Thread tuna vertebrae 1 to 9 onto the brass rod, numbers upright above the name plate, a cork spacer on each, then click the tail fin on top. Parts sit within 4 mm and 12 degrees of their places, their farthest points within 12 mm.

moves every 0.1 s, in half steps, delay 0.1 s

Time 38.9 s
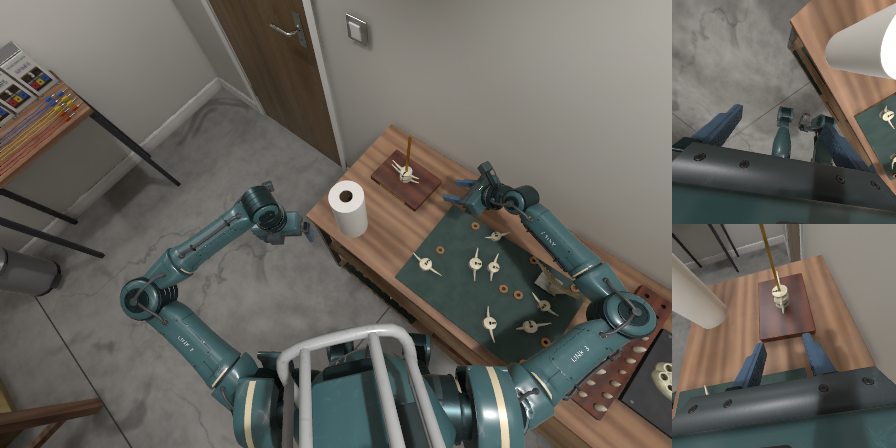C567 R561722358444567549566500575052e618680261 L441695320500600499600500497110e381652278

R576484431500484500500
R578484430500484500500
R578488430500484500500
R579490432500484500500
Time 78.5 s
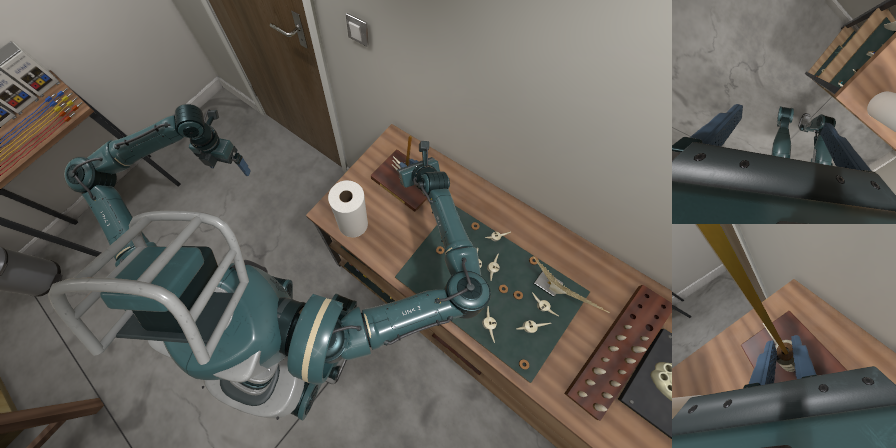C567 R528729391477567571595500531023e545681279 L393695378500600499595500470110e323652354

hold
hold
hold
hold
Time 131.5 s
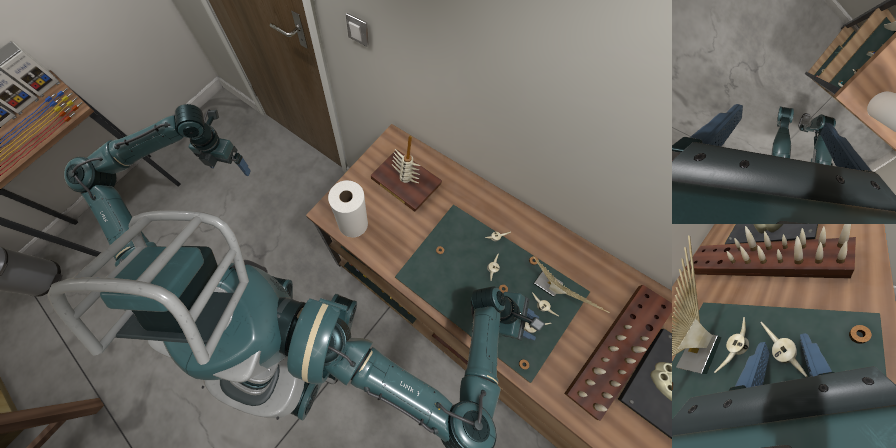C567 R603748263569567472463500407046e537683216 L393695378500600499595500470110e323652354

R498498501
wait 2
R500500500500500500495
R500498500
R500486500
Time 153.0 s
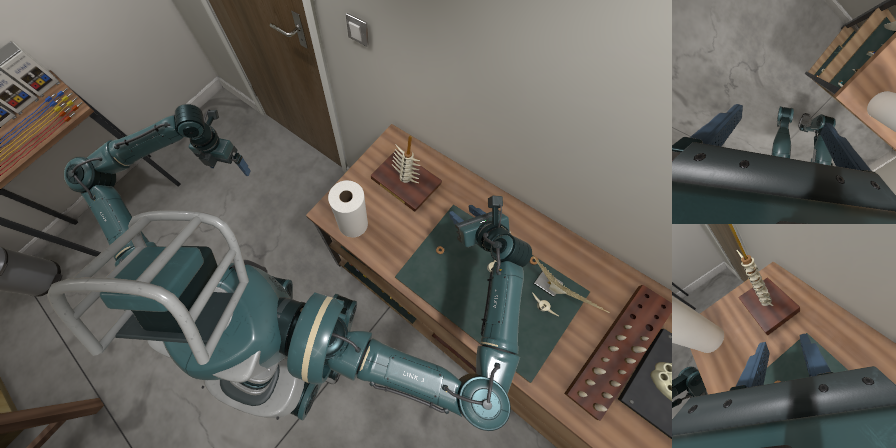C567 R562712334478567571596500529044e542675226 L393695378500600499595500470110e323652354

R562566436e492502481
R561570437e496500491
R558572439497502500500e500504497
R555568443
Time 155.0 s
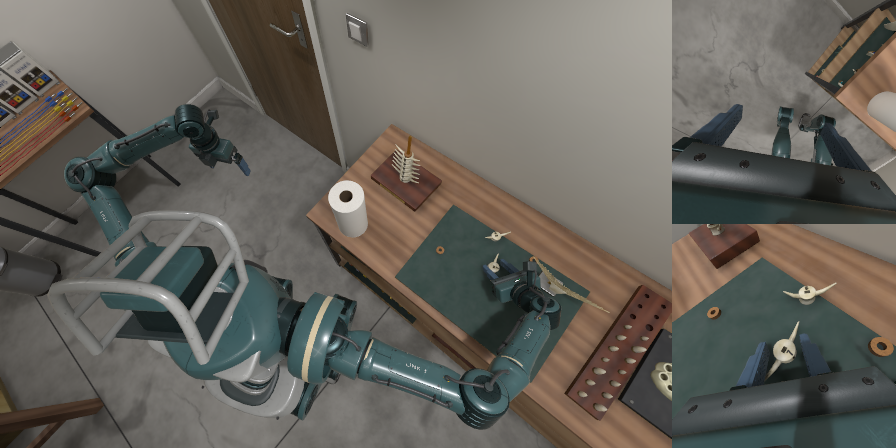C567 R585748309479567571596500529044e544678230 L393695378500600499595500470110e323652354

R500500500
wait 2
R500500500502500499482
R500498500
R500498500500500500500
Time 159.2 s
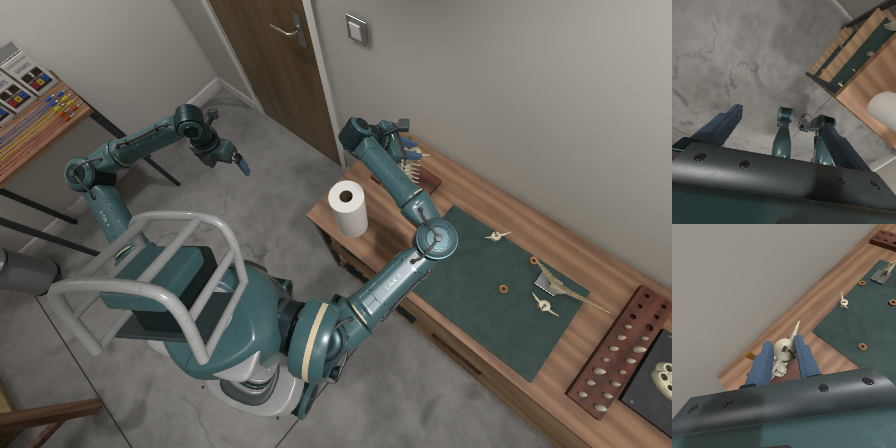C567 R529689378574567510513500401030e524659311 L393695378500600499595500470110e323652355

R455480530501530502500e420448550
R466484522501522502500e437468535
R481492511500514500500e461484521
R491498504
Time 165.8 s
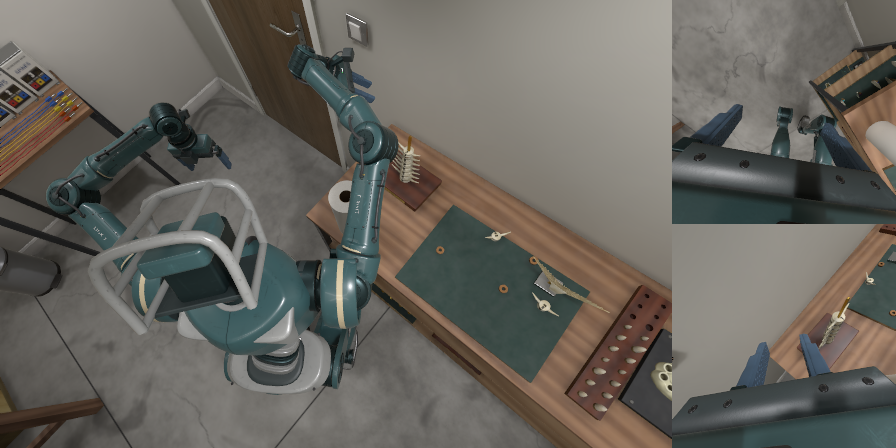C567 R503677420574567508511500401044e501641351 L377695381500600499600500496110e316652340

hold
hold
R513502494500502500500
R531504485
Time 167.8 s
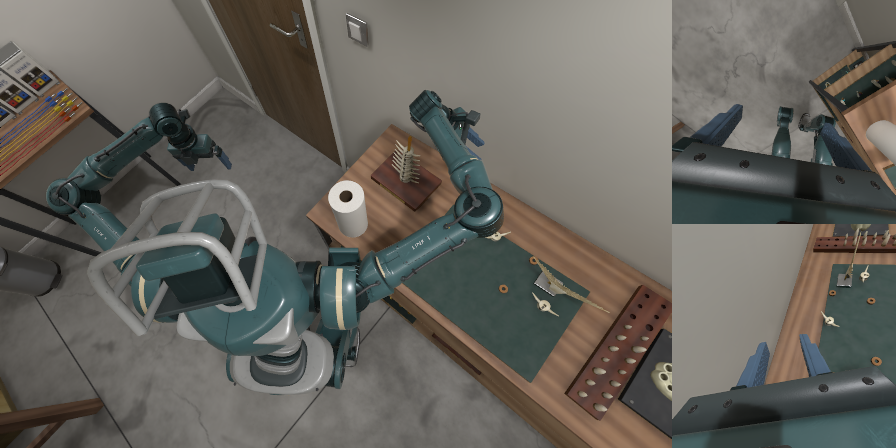C567 R577698371569567473464500407044e553655312 L377695381500600499600500495110e316652340

R566546426500528500500
R563548426499528498500
R559552424499530498500e521548463
R556554423500532500500e518550463
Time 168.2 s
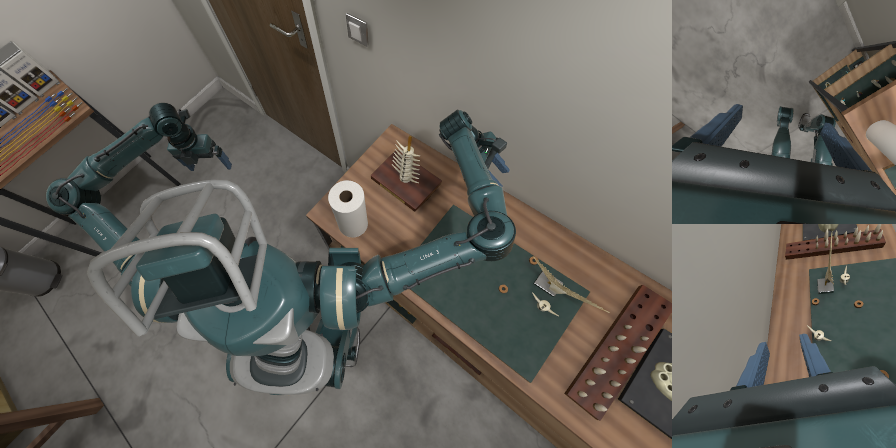C567 R589707356563567461447500415044e557661305 L377695381500600499600500495110e316652340

R555556422501534502500e513542464
R550556422500534500500e510534469
R546558423500534500500
R545560422500536500500
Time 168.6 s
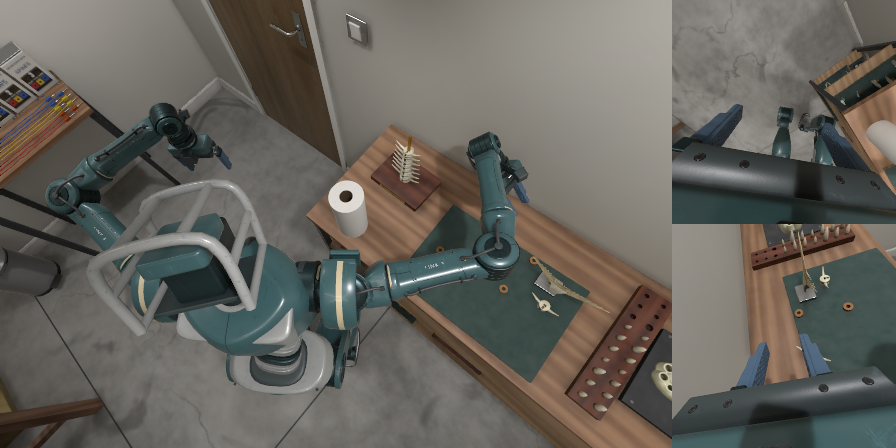C567 R602722336549567444424500435044e560672295 L377695381500600499600500495110e316652340

R542560421500536500500
R540560422500536500500
R538560426500534500500
R536554433500532500500
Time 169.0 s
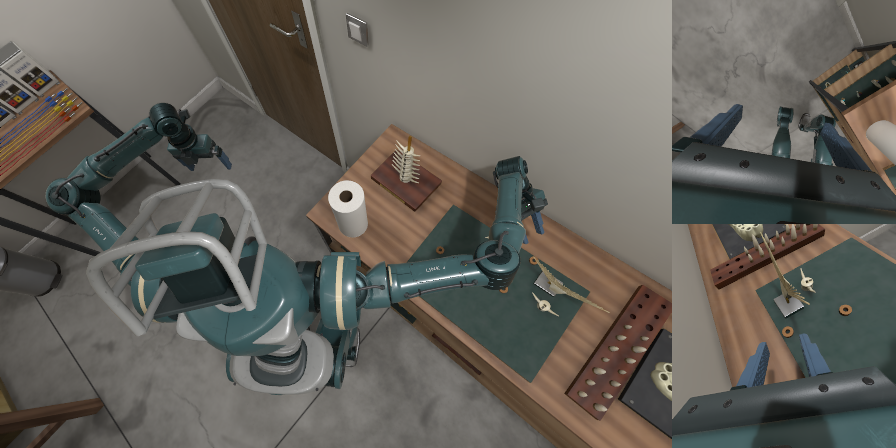C567 R611735319531567432409500458044e561675293 L377695381500600499600500495110e316652340

R527540451500524500500
R516524471501514502500
R508510487
hold
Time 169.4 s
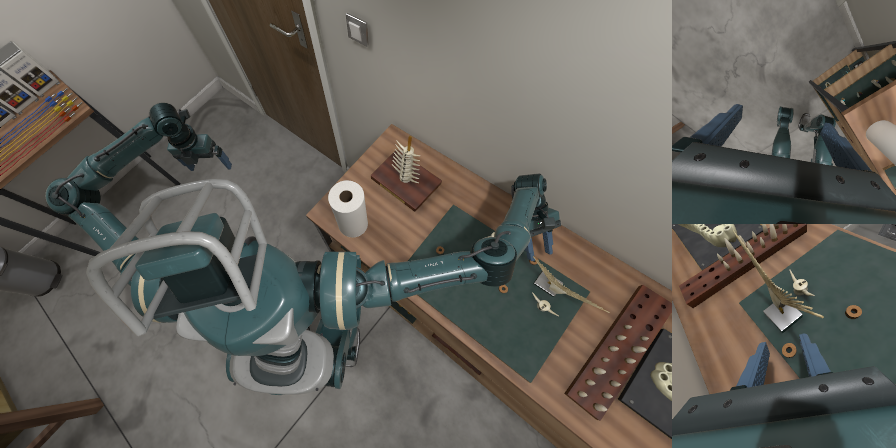C567 R615741311522567429405499470044e560677295 L377695381500600499600500495110e316652340

R500500500
hold
hold
R499510496499500498493
R499520491
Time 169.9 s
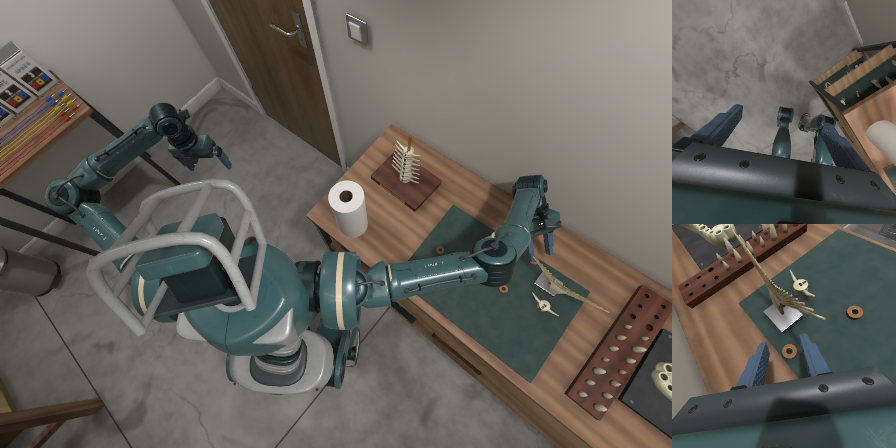C567 R615742311523567429405500469039e561677295 L377695381500600499600500495110e316652340

R499530491500500500500e500514497 Le499500498
R500536493e498518504
R501532494
R498520501
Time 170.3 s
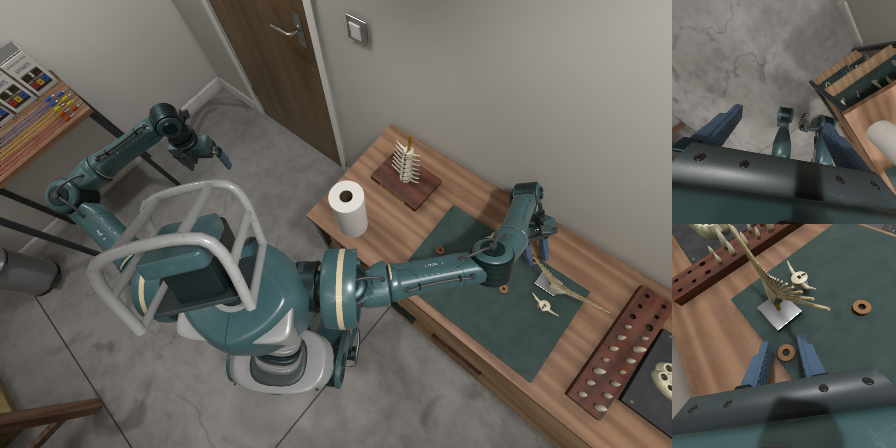C567 R615748309523566429405500469037e560679296 L377695381500600499600500495110e316652340

R498508501
R500502500
hold
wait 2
R501500502500500500482
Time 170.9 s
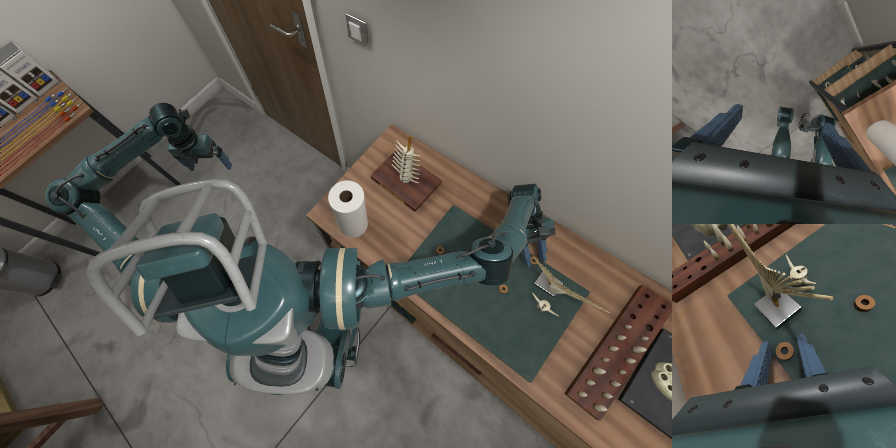C567 R615749309523567429405500469037e560680296 L377695381500600499600500495110e316652340

R501498502
hold
hold
hold
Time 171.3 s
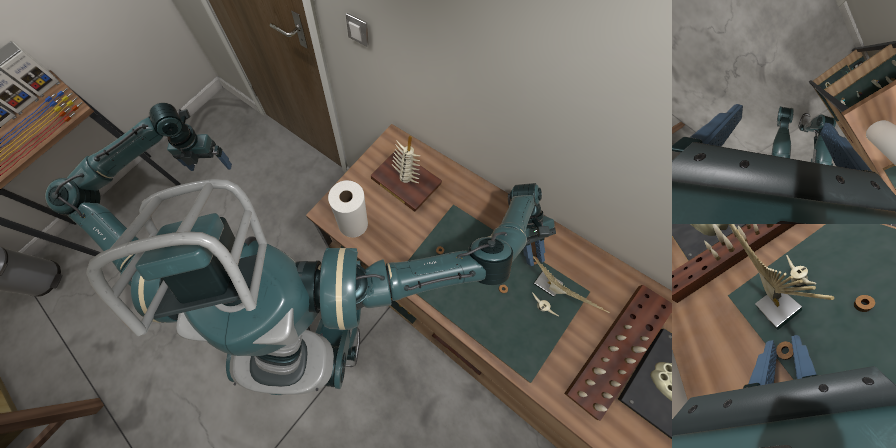C567 R615749309523567429405500469023e560680296 L377695381500600499600500495110e316652340

R500498500
R500484500500500500494
R500468503
R496450518500492500500
R490436534500482500500
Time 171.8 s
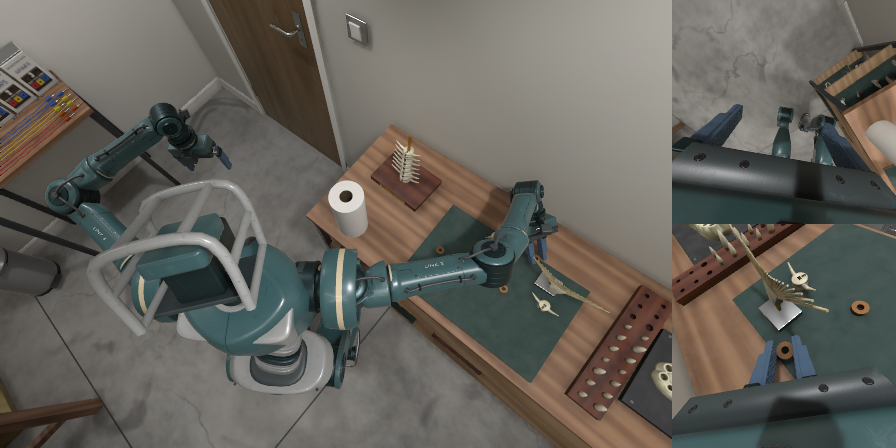C567 R615743311525567430406500467023e561678293 L377695381500600499600500495110e316652340

R484438553500472500500
R479448564499466498500
R477452571499464498500
R476452573500464500500
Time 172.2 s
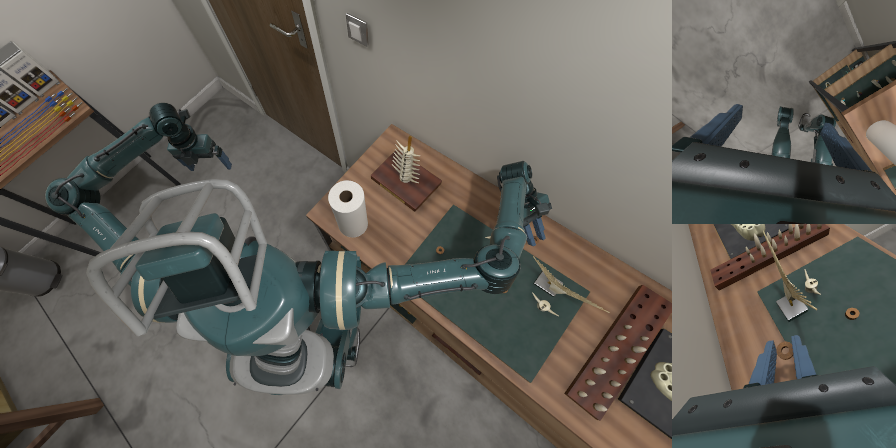C567 R611730325541567438416500446023e561677291 L377695381500600499600500495110e316652340

R477452575500462500500
R476454573499462498500
R473454573499464498500
R470452575500464500500
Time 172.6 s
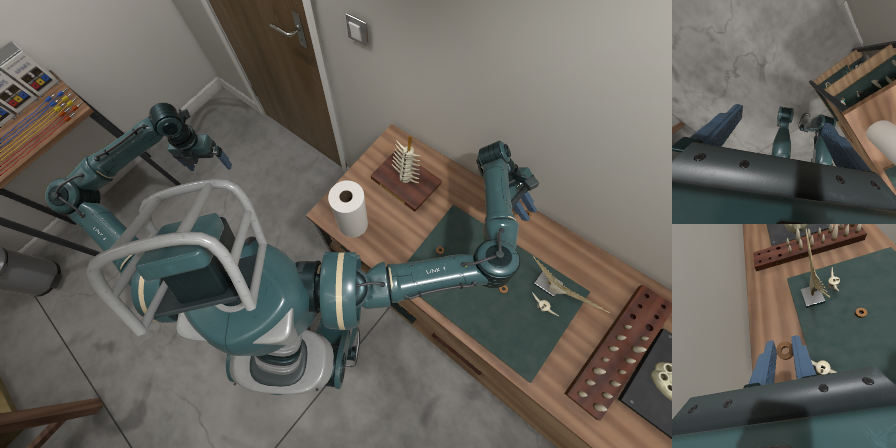C567 R605720341557566452435500424023e561675295 L377695381500600499600500495110e316652340

R462450578500462500500
R456450580500462500500e492476527
R449452580500464500500e493476535
R441450579500468500500e489476537
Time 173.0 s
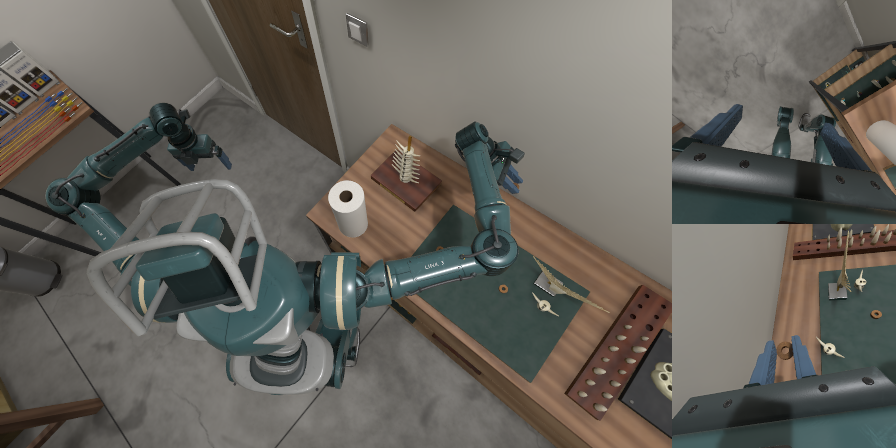C567 R597710356567567467456500410023e560672299 L377695381500600499600500495110e316652340

R434456576500470500500e487478541
R429456573500472500500
R424460569500474500500
R419462565500478500500
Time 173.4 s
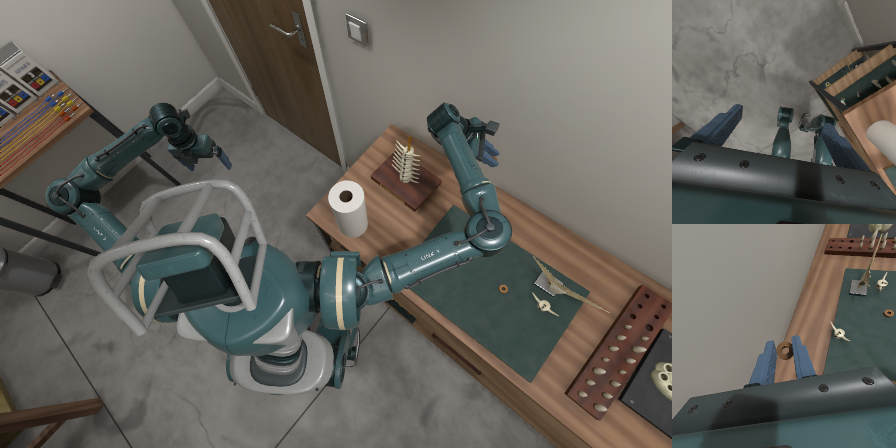C567 R580699375573567485480500402023e556666310 L377695381500600499600500495110e316652340

R415466560500480500500
R413468557500482500500
R415470553500484500500e464460553
R422474548500488500500e460444543
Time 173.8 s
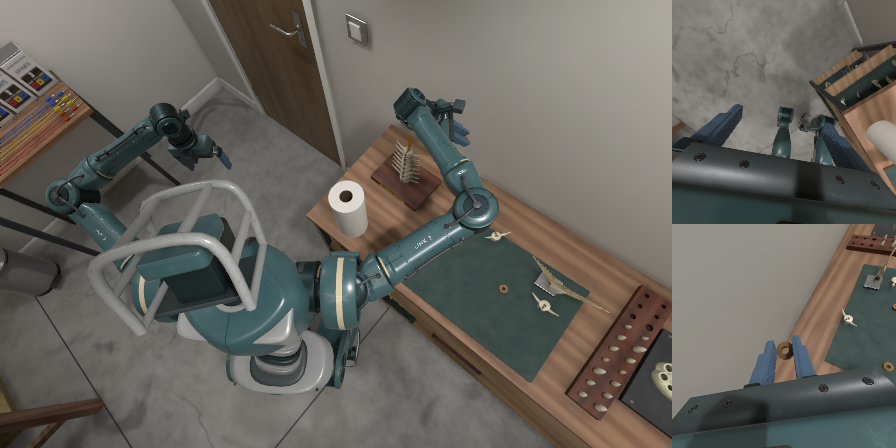C567 R561692388575567495494500400023e549659322 L377695381500600499600500495110e316652340

R441480534500490500500e464450533
R463488521e476466517
R485494510e489486508
Re497496502
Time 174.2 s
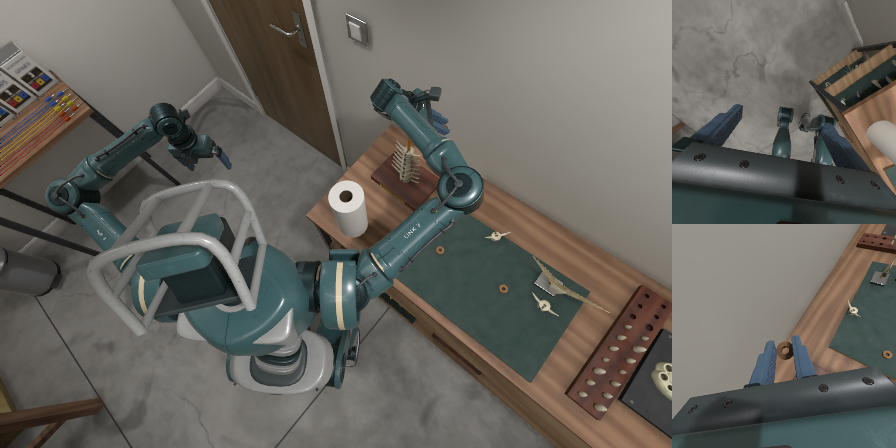C567 R552689393575566499498500400023e543652327 L377695381500600499600500495110e316652340

R500502500
R500502500500498500500
R500500500
hold
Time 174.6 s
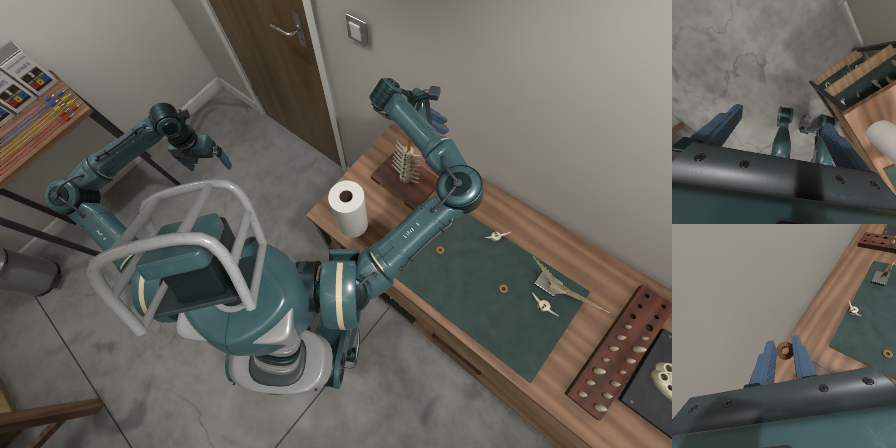C567 R552689393575567499499500400023e543652327 L377695381500600499600500495110e316652340

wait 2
B496500500
B484498501
B468495502
B456493502
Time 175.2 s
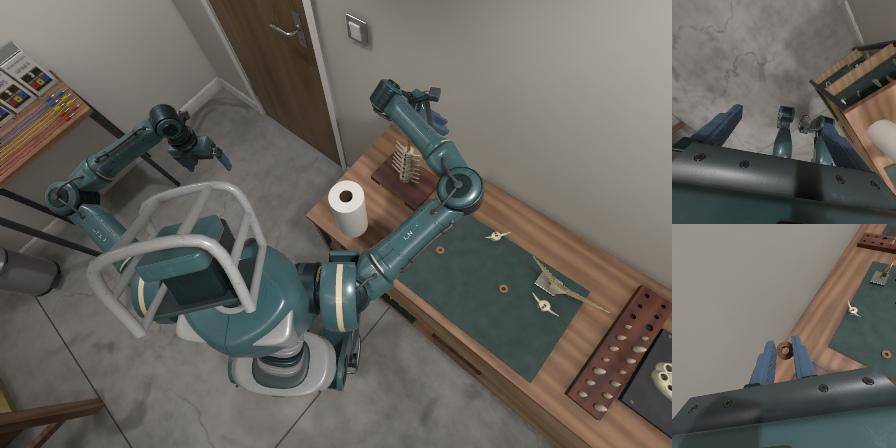C567 R552689390575567499499500400023e544652320 L377695377500600499600500496110e316652333

B452493502
B456494502
B467495502
B484497501
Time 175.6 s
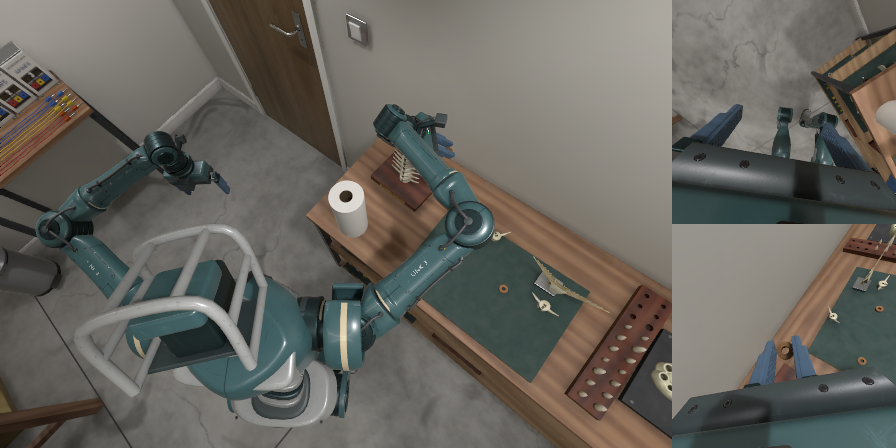C567 R553689370575567500500500400023e546652302 L378695356500600499600500496110e318652313

hold
hold
hold
hold
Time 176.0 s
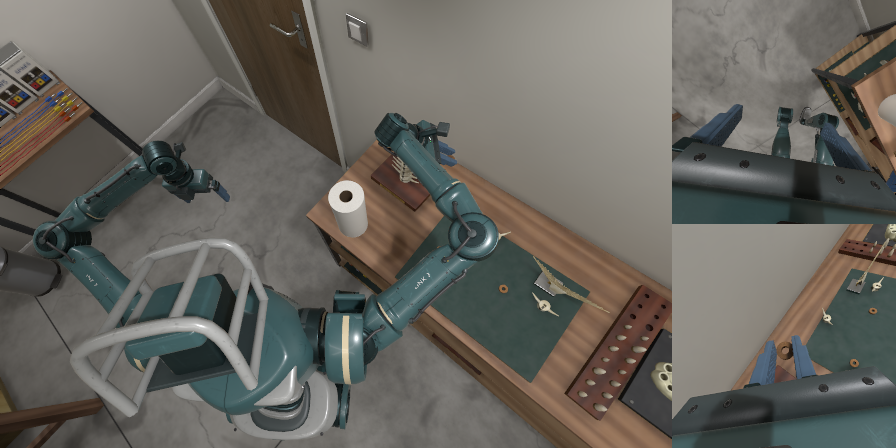C567 R553689368575567500500500400023e546652301 L378695355500600499600500496110e318652313

hold
R491498511500496500500
R480496524500490500500
R462492544500480500500
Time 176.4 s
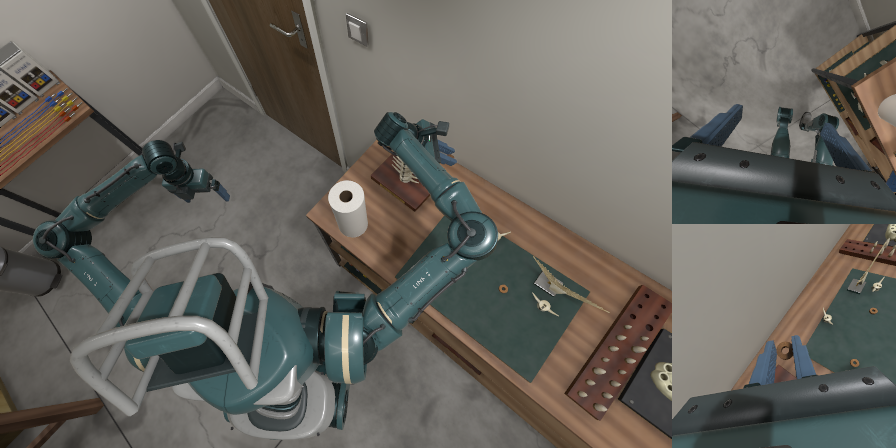C567 R552689370575567501502500400023e544651303 L379695354500600499600500496110e318652313

R448488561500472500500
R442486571500470500500
R444488569500472500500
R458492552500478500500
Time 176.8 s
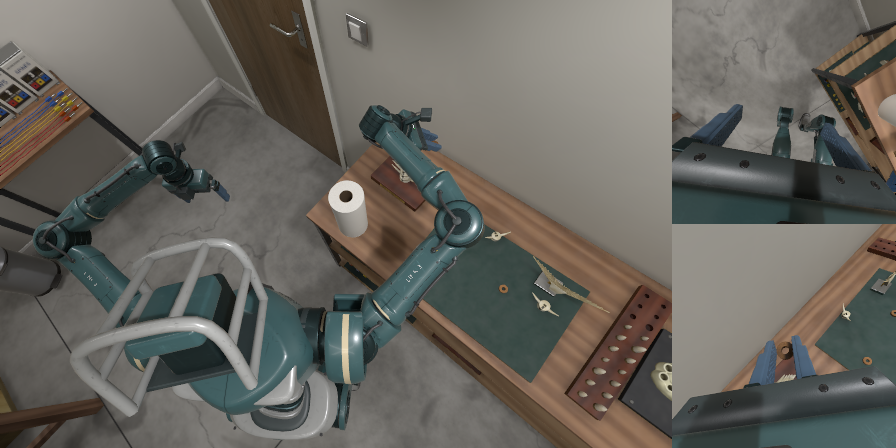C567 R541686383573567516522500402023e537649310 L378695354500600499600500496110e318652313

R473496531500486500500
R488496514
R495498503503498500500
R500500500
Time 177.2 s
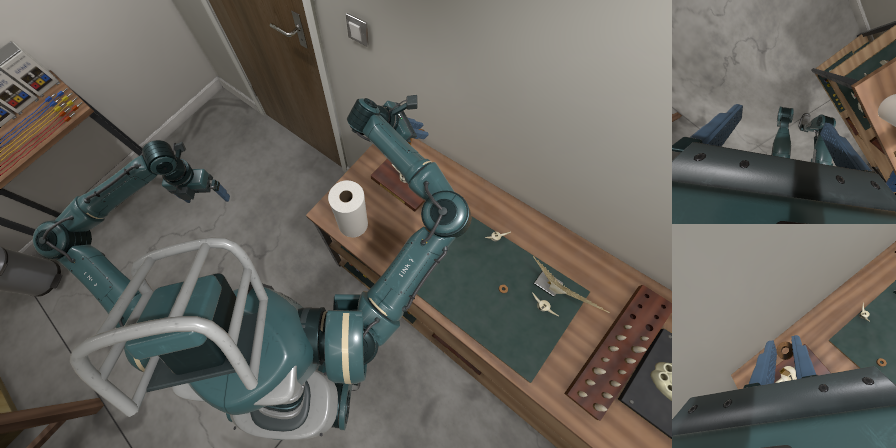C567 R536685389571567522530500405023e534649312 L379695354500600499600500496110e318652313

R502500499500500500500
hold
hold
R498500501
R487502502
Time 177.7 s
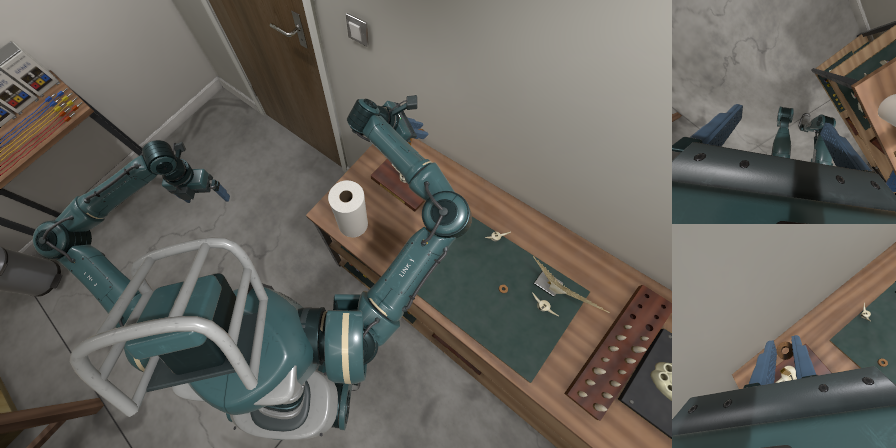C567 R536685389571567523530500405023e534649312 L379695354500600499600500496110e318652313

R475504503
R471506504
R475510503
R486512500
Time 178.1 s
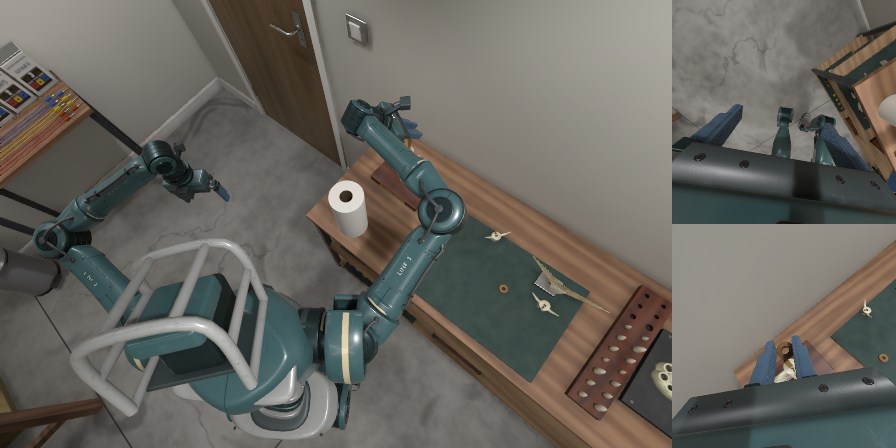C567 R531686390571567523530500405023e532649314 L378695354500600499600500496110e318652313

R494512499
R500514500
R503518500
R502536499
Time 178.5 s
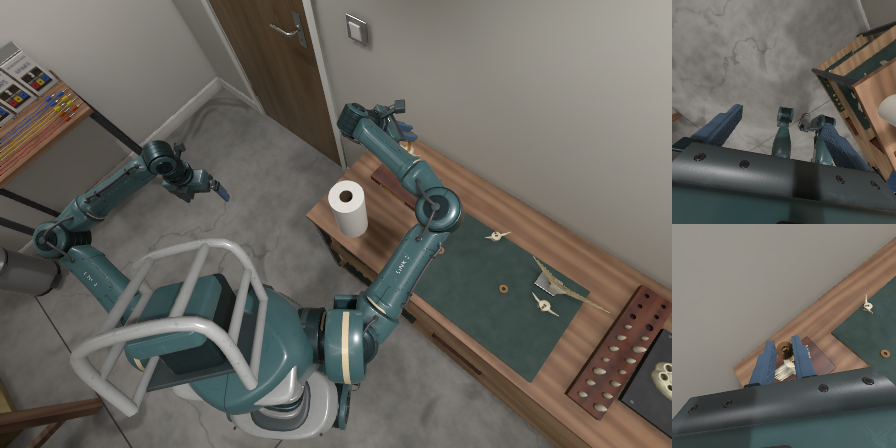C567 R530689390571567523530500405023e532650315 L379695354500600499600500496110e318652313

R500552500
R500560500
R500556500
R500542500
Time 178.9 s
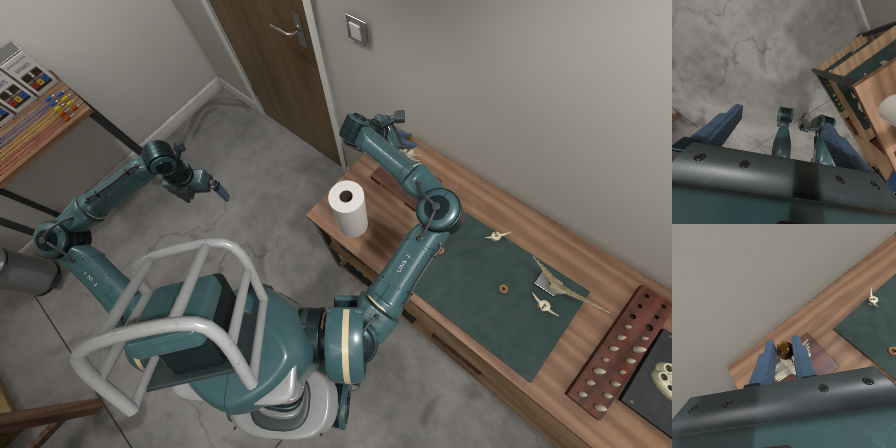C567 R530700390571566523530500405023e533655316 L379695354500600499600500496110e318652313

R500526500
R500512500
hold
hold
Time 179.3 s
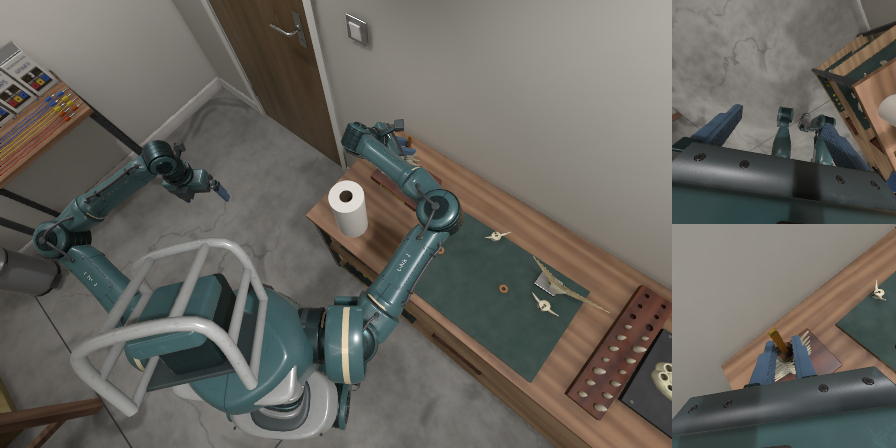C567 R530705390571566523530500405023e533657317 L378695354500600499600500496110e318652313

R500502500498500501514
hold
hold
hold
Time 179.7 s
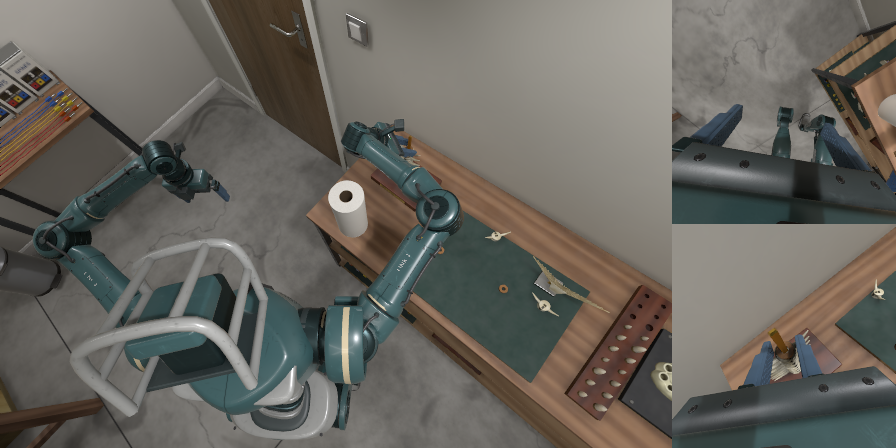C567 R530705390571567522530500405037e533657317 L379695354500600499600500496110e318652313

R497492500
R494478499
R481462494500498500500
R460452485
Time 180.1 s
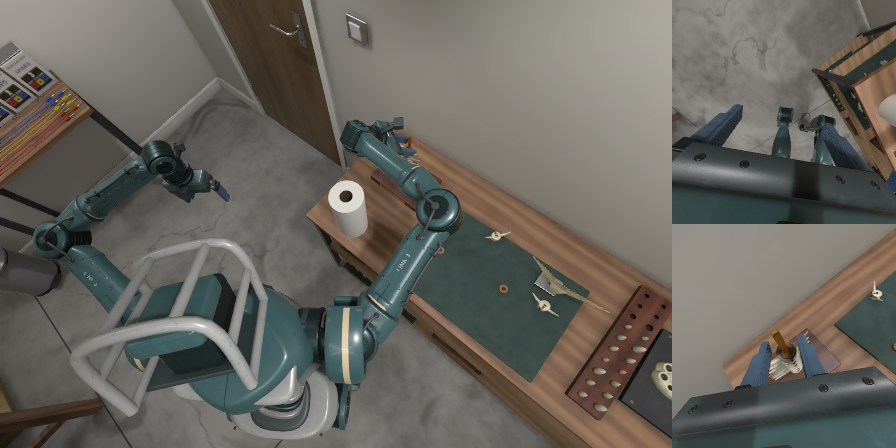C567 R528701389571567523531500405037e533655316 L379695354500600499600500496110e318652313

R465464471500492500500
R498494460500480500500
R531520451500470500500
R545534446500466500500
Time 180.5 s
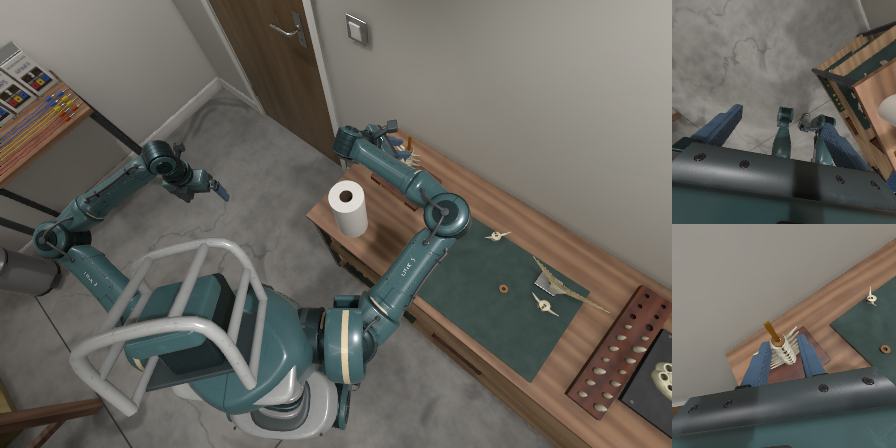C567 R526698381567567532544500410037e540654309 L379695354500600499600500496110e318652313

R548536446500464500500
R549538448500464500500
R549538448500464500500
R546536448500464500500
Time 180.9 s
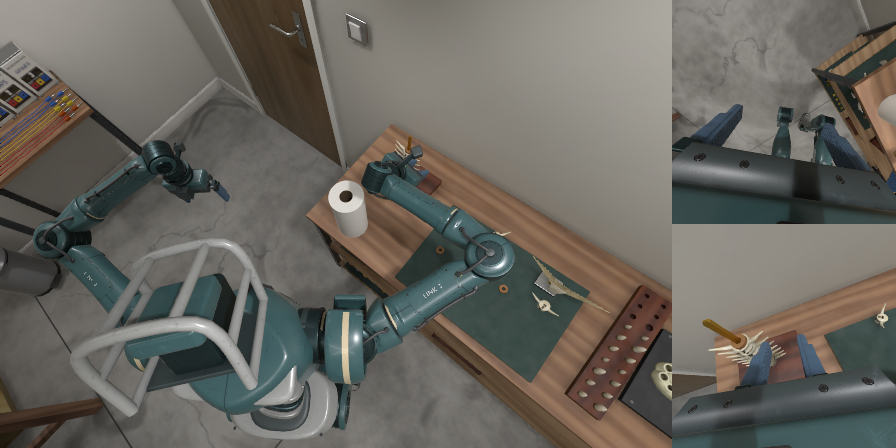C567 R537706369555567550567500426037e557663287 L379695354500600499600500496110e318652313

R547536445500464500500
R548536444500466500500
R551536444500466500500
R553536440500464500500
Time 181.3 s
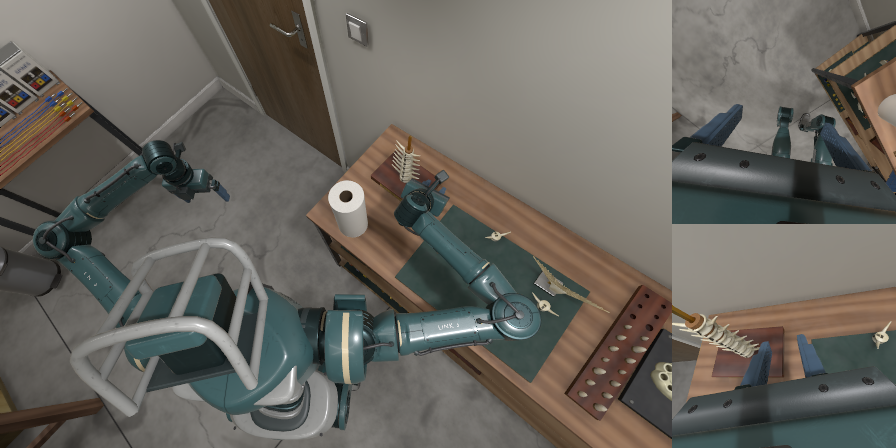C567 R548714357540567563584500446037e564677258 L379695354500600499600500496110e318652313

R557536435500464500500e477580357
R560536433500466500500
R562536432500468500500
R564532428500470500500
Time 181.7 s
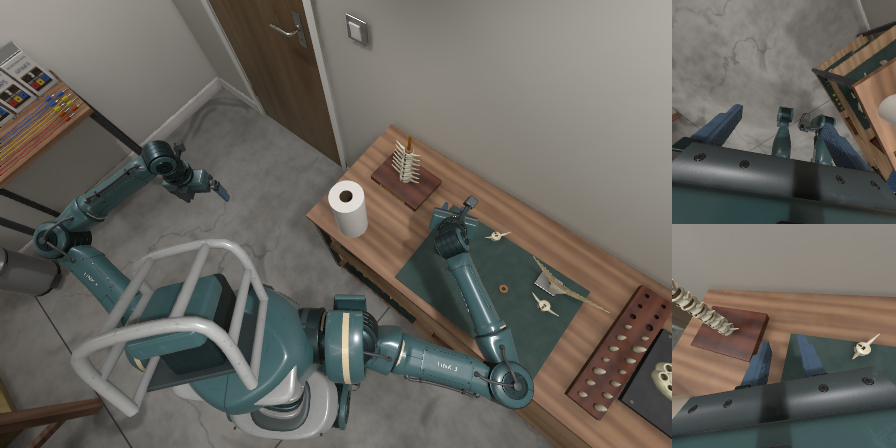C567 R561723342522567571595501470037e557692229 L379695354500600499600500496110e318652313

R566528426502472499500e454518418
R567526425500474497500e458516437
R567526425500476497500e464514452
R567524425499478498500e470516465
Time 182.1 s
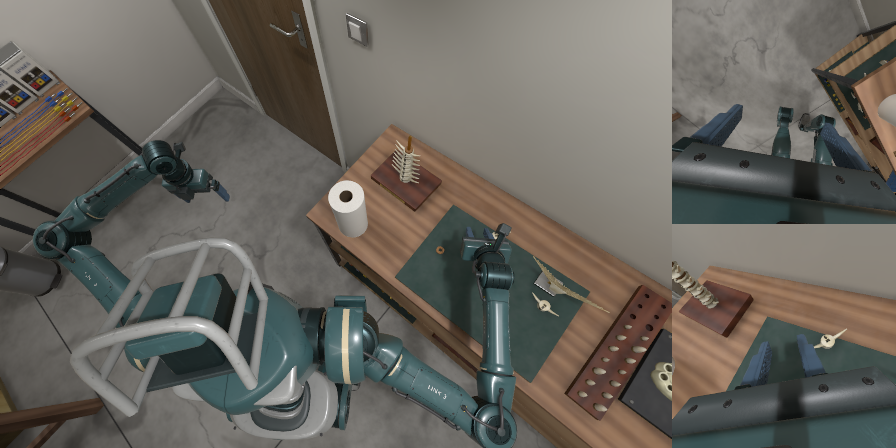C567 R575729325507567574599501490037e548695214 L379695354500600499600500496110e318652313

R567522425499480498500e475526479
R567518425499482498500
R569518424499484498500
R569516424499488498500
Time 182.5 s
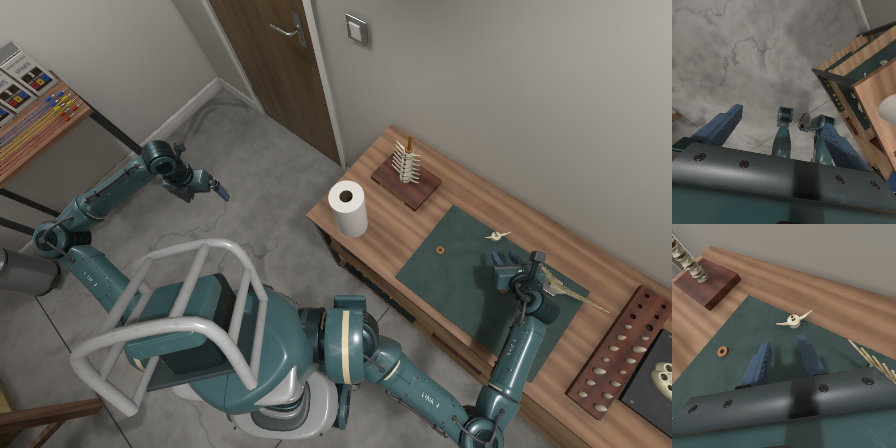C567 R590733308497567574600501503037e544700211 L379695354500600499600500496110e318652313

R569514424499490498500e500512507
R570514423499488498500e509510516
R569514424499488498500
R565512429499490498500
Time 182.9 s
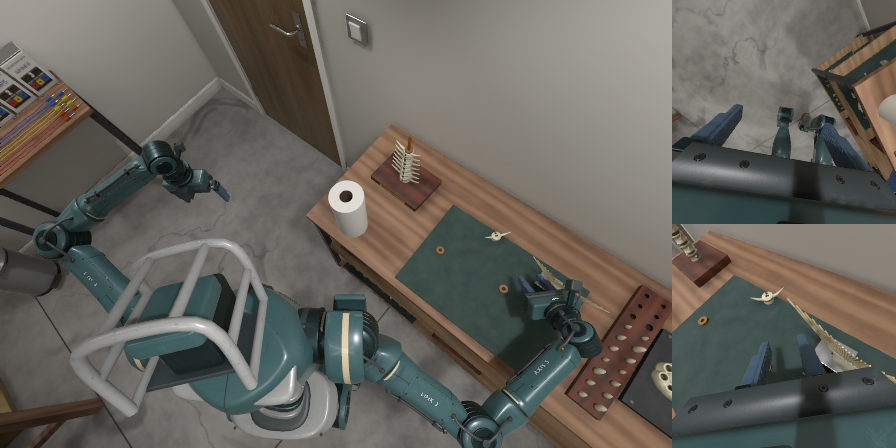C567 R605736291491567574599501512037e546701214 L379695354500600499600500496110e318652313

R554510442499494498500
R537508459500496500500
R521506478
hold
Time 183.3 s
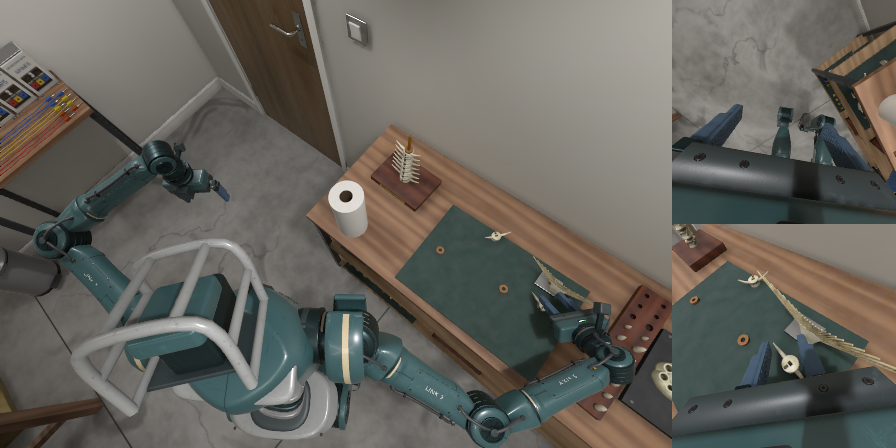C567 R614737282488567574599501516037e549699218 L379695354500600499600500496110e318652313

R502500499
hold
hold
hold
R498512494
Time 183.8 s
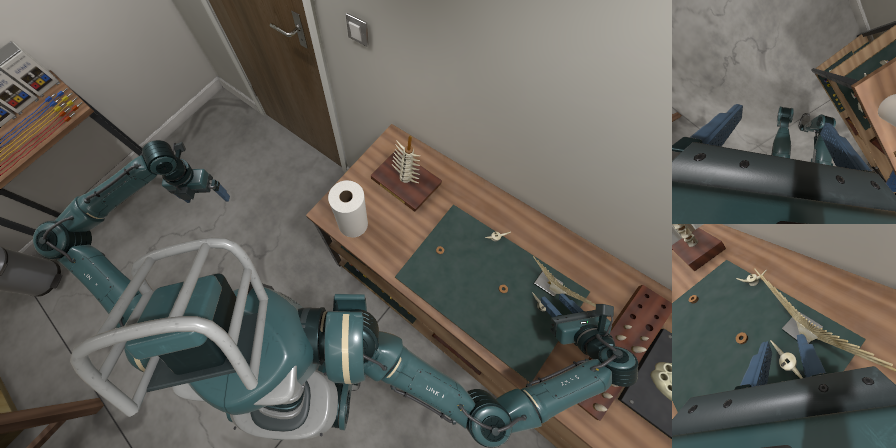C567 R614737282488567573599501516037e549699218 L379695354500600499600500496110e318652313

R497526490499500498500
R499538491
R498544494
R498536497
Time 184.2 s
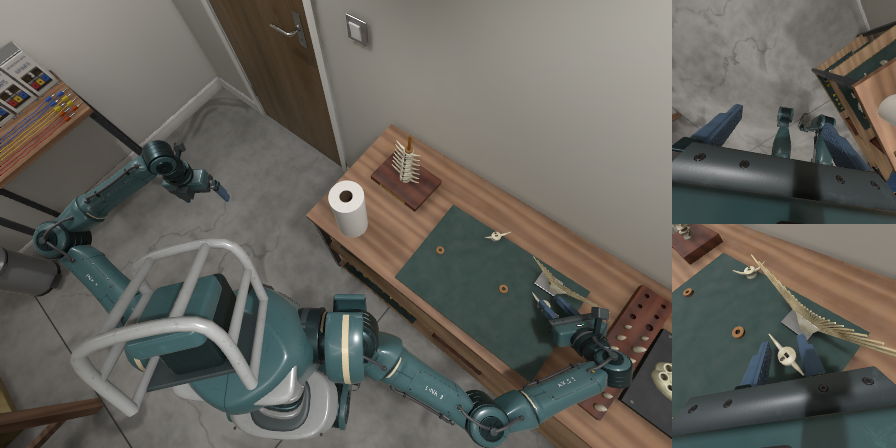C567 R613744280488567573599500516037e548701218 L379695354500600499600500496110e318652313

R499522498
R500510500
hold
hold
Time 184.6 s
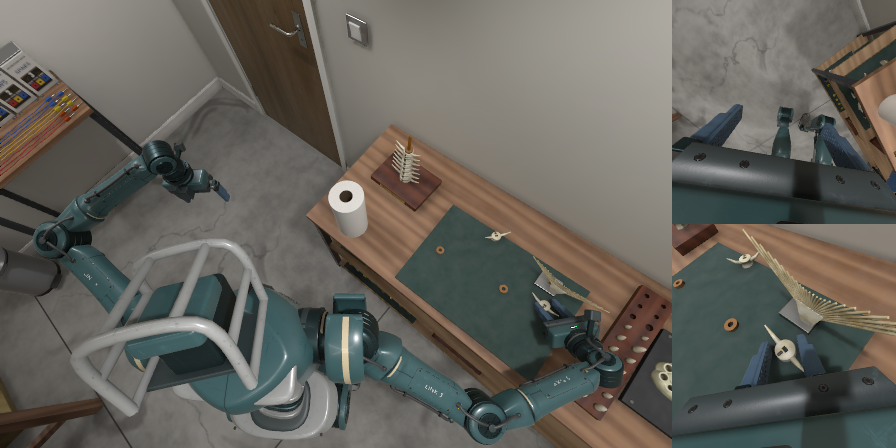C567 R613748280488567573599500516037e548703219 L379695354500600499600500496110e318652313

hold
hold
R500502500500500500488
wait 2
R500500500500500500494
